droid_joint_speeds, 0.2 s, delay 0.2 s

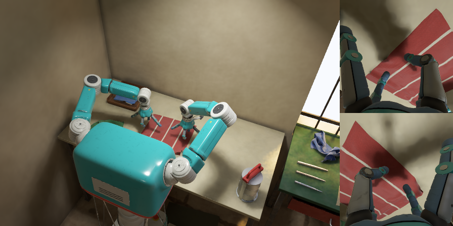R joints 112 42 -112 99 -69 58 66, 463 -127 63, 0 -1 -100, -100 -4 0, 46, tips 0 -30 123, 96 0 108, 0 30 123, -93 0 112. L joints 91 47 -84 104 -87 78 77, 446 132 61, 0 0 -100, 100 3 0, 46, tips 0 30 123, 95 0 109, 0 -30 123, -93 0 111. Torso joints 333. Base. Camera -684 -557 1460, 64 30 -71, 43 -90 0

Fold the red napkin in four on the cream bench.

[-0.10, -0.07, -0.06, 0.00, -0.11, -0.11, 0.08, 0.63, 0.000, 0.000, 0.000, 0.000, 0.000, 0.000, 0.000, 0.000, 0.000, 0.000, 0.000, 0.000, -0.10, -0.05, -0.07, 0.02, -0.13, -0.08, 0.06, 0.64, 0.000, 0.000, 0.000, 0.000, 0.000, 0.000, 0.000, 0.000, 0.000, 0.000, 0.000, 0.000, 0.000, 0.000, 0.000, 0.00]
